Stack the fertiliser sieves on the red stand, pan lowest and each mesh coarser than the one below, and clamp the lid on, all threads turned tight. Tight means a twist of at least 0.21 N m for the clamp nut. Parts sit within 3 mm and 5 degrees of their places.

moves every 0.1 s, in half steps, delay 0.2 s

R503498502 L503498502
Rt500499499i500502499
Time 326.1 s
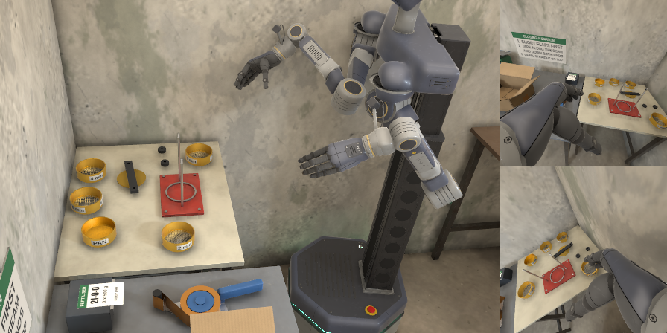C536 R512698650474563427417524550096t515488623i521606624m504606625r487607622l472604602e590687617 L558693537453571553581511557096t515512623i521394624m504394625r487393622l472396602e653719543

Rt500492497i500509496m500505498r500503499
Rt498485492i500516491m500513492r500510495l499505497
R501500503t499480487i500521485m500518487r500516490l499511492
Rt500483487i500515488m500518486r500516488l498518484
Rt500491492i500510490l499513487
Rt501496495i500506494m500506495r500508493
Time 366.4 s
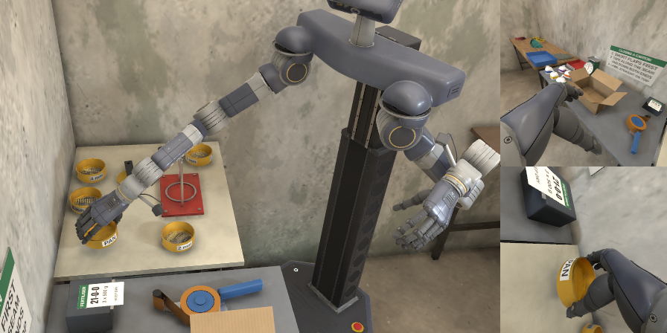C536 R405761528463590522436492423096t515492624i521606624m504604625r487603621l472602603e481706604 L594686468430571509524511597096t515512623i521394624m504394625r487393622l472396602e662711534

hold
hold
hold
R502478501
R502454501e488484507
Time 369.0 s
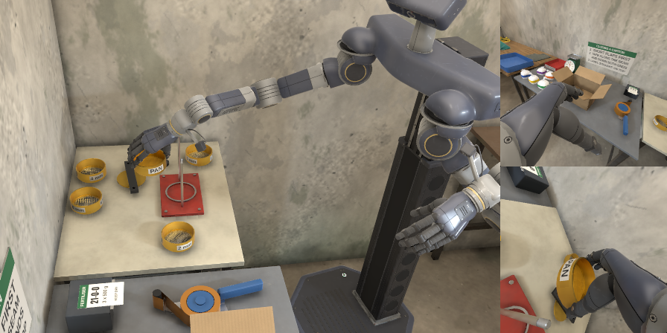C536 R437731578471590532417492445096t515491624i521605624m504604625r487603621l472602603e525697633 L600686465436571529551511585096t515512623i521394624m504394625r487393622l472396602e683711508

hold
hold
hold
hold
hold
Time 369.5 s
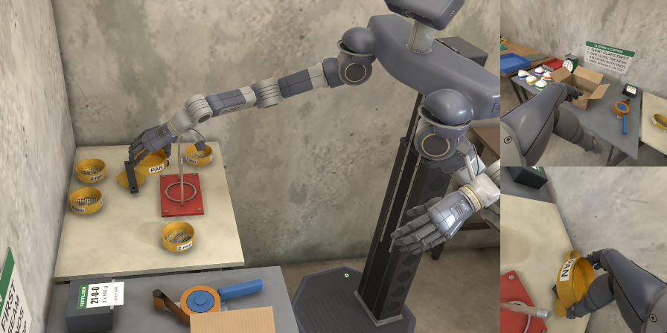C536 R436732580471590532416492446096t515491624i521605624m504604625r487603621l472602603e527697634 L598686466437571529552511585096t515512623i521394624m504394625r487393622l472396602e684711508

hold
hold
hold
R510480506500498500500
R521460516499494502500
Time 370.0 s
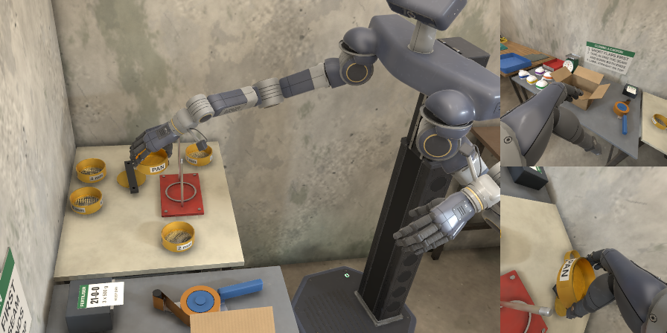C536 R436732580471590532416492446096t515491624i521605624m504604625r487603621l472602603e527697634 L599686465436571529552511585096t515512623i521394624m504394625r487393622l472396602e684711508

R533444526499490502500
R544440535499488502500
R552448541499488502500
R557464544499486502500e529512559
R552496541500486500500
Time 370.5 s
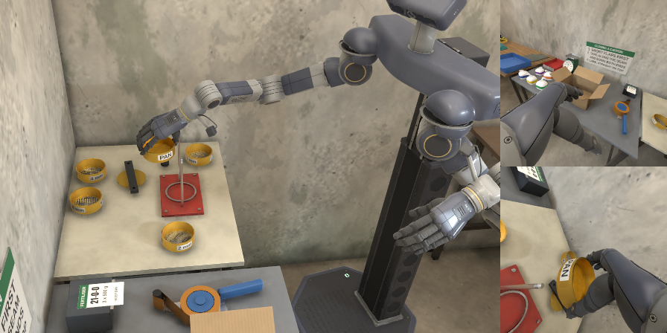C536 R443721584468590529420491440096t515491624i521605624m504604625r487603621l472602603e529697642 L599686465436571529552511585096t515512623i521394624m504394625r487393622l472396602e684711508

R542528534500486500500
R532560525497486501500
R524580518497486501500
R517590511499486502500
R508594505499488502500e542536505
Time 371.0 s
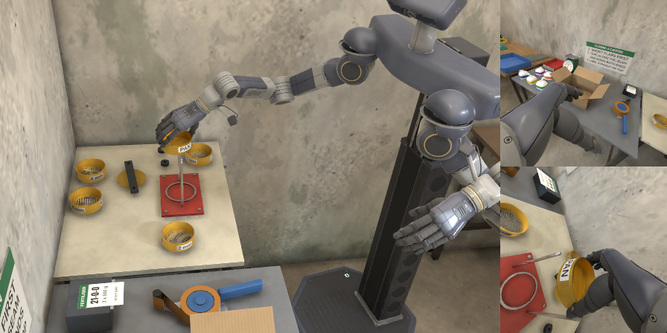C536 R455724594463590523429489430096t515491624i521605624m504604625r487603621l472602603e541706655 L599686465436571529552511585096t515512623i521394624m504394625r487393622l472396602e684711508

R505596503500492500500e532530499
R502594504e528528489
R502588501e524526485
R503580499e519522486
R503562499e512516489
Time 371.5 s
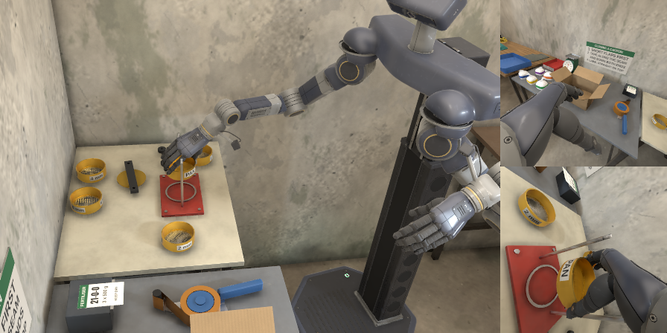C536 R457750595460590520436488424096t515491624i521605624m504604625r487603621l472602603e552717655 L599686465436571529552511585096t515512623i521394624m504394625r487393622l472396602e684711508

R502542501e508510491
R502520501e503504495
Re501500498
R502498501
hold
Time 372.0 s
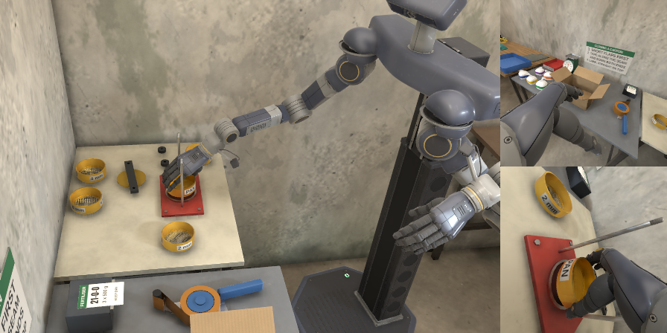C536 R457766595461590519436488424096t515491624i521605624m504604625r487603621l472602603e555721652 L599686465436571529552511585096t515512623i521394624m504394625r487393622l472396602e684711508

hold
hold
R502496501
R501496503t500521503i499481504m500492501
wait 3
R504506498499500502500
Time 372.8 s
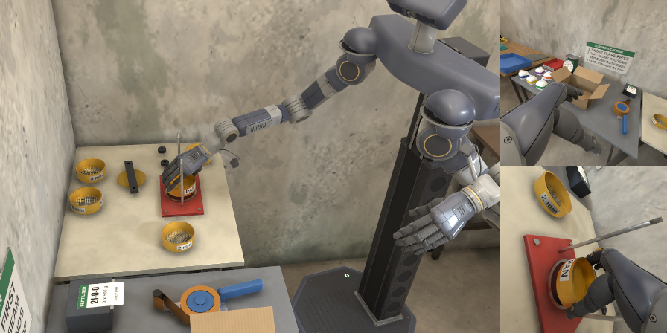C536 R457766595461590520436488424096t514491624i521604624m504603626r487603621l472602603e555720652 L599686465436571529552511585096t515512623i521394624m504394625r487393622l472396602e684711508

R505512496498500503500
R504514498
R503510499
R503508499
R502508501
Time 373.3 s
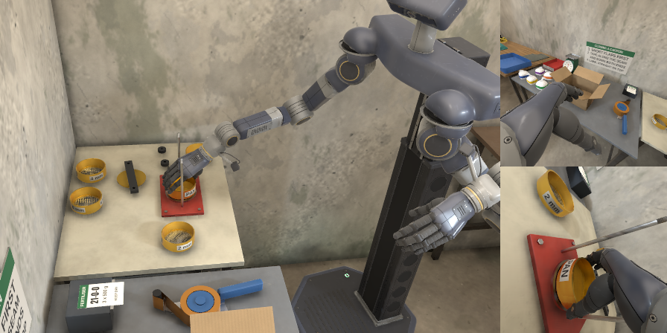C536 R457769595459589519436487425096t514491624i521604624m504603626r487603621l472602603e556722652 L599686465436571529552511585096t515512623i521394624m504394625r487393622l472396602e684711508

hold
R502500501
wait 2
Rt501511502i499491502m500496500
R500500500t501500500i500499500m500499500
Rt500499500i500502500m500502500r500502500l500502499
Rt500498500i500503500m500503500r500503500l500503498
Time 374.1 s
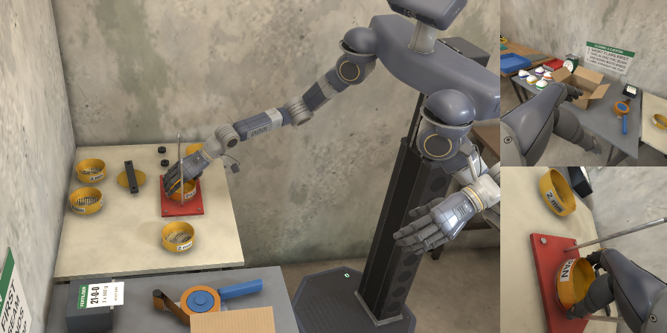C536 R457770595459589519436487424096t514490623i521604624m504603626r487603621l472602603e556722651 L599686465436571529552511585096t515512623i521394624m504394625r487393622l472396602e684711508

Rt500498500i500503500m500504499r500505500l500505497
Rt501495498i500505497m500508496r500507497l500509494
Rt501487493i500508494m500513493r500510495l499513490
Rt500489494i500509494m500508495r500509495l500509493
Rt500495496i500505496m500504497
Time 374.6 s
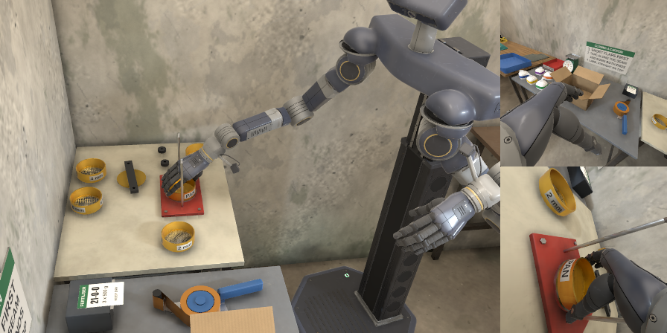C536 R457770595459589519436487424096t514486622i521609623m504608624r487608621l472608600e556722651 L599686465436571529552511585096t515512623i521394624m504394625r487393622l472396602e684711508

Ri500501499l500499501
Rt501502501l500497502
Ri500500501
R500482500
R500452500
R501424503500502500500
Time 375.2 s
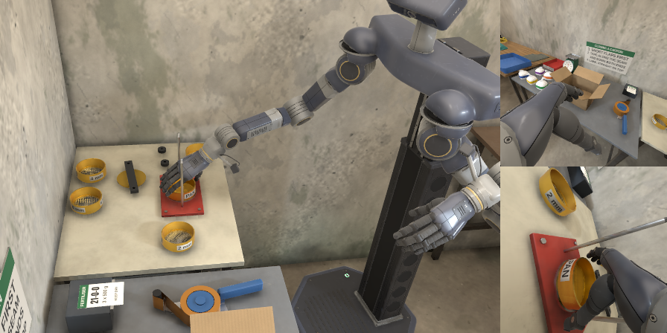C536 R457770595459589519436487424096t515477617i521617617m504617619r487617616l472614595e556722651 L599686465436571529552511585096t515512623i521394624m504394625r487393622l472396602e684711508

R503406507500504500500e481478519
R504398512499506497500e476472523
R506398520499506497500e476470523
R506400532499508497500
R508404543499508497500
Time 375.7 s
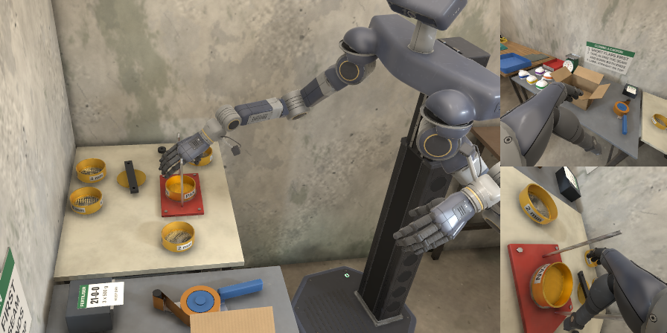C536 R457749596460590520434487426096t515477617i521617618m504617619r487617616l472614595e553717655 L599686465436571529552511585096t515512623i521394624m504394625r487393622l472396602e684711508

R513414558499508497500
R516430575501508498500
R518452587501508498500e522484543
R518476597499508497500
R519506600499508497500
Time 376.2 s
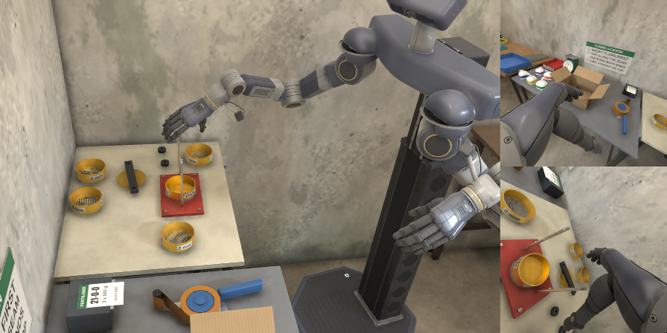C536 R460725610464590522428488431096t515477617i521617618m504617619r487617616l472614595e551711663 L599686465436571529552511585096t515512623i521394624m504394625r487393622l472396602e684711508

R520532596499508497500
R518552587499510497500
R516566579502510497500e557526503
R515578566502508497500e553526496
R513588554499508497500e547530485
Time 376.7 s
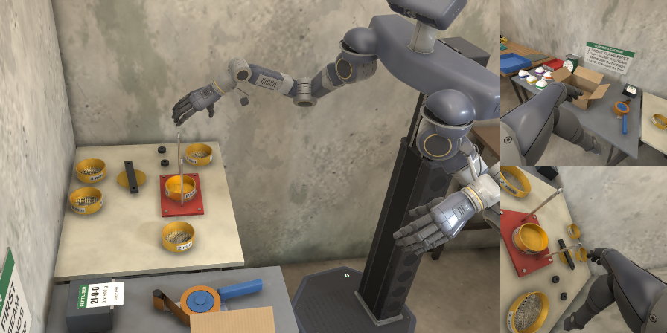C536 R465729636468591525422489438096t515477617i521617618m504617619r487617616l472614595e565714670 L599685465436571529552511585096t515512623i521394624m504394625r487393622l472396602e684711508

R510594540501506498500e539532480
R506594528501506498500e530528476
R504584517
R502566508500504500500
R502542504
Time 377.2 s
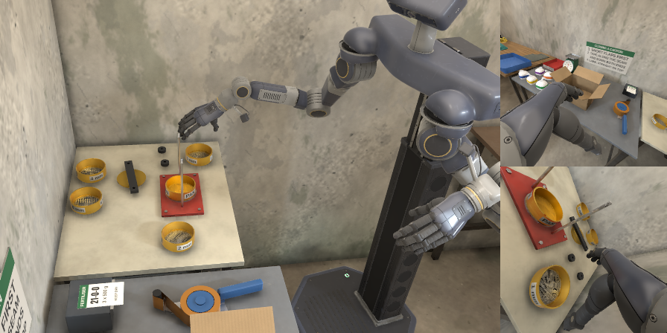C536 R468753650472592527418492443096t515477617i521617618m504617619r487617616l472614595e577722666 L599686465436571529552511585096t515512623i521394624m504394625r487393622l472396602e684711508

hold
hold
hold
hold
R500522500
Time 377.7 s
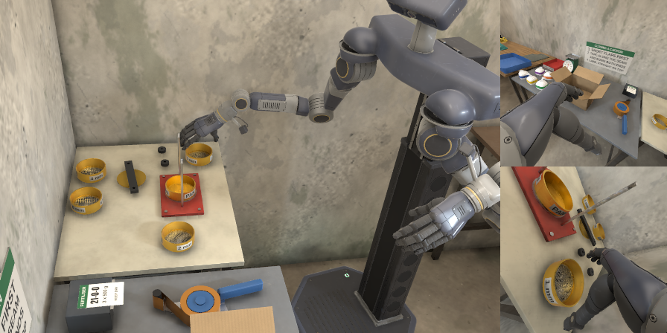C536 R468763651472592528417492445096t515477617i521617618m504617619r487617616l472614595e579725663 L599686465436571529552511585096t515512623i521394624m504394625r487393622l472396602e684711508

R501546498
R501548498
R502538501
R502520501
hold
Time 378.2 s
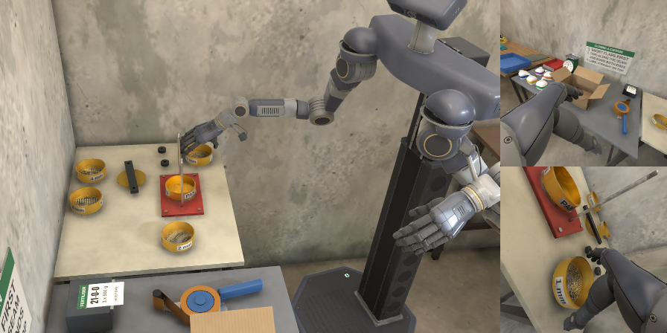C536 R468772651472592528417492445096t515477617i521617618m504617619r487617616l472614595e579726661 L599686465436571529552511585096t515512623i521394624m504394625r487393622l472396602e684711508

hold
Rt500504502i500494504m500496503r500495503l500497503
R502500501t500511506i500487507m500488506r500487506l500490508
Ri500486507m500488506r500487505
Rt500509504i500496501m500488503r500488503l501490506
Rt500502501i500499500m500490501l501492505
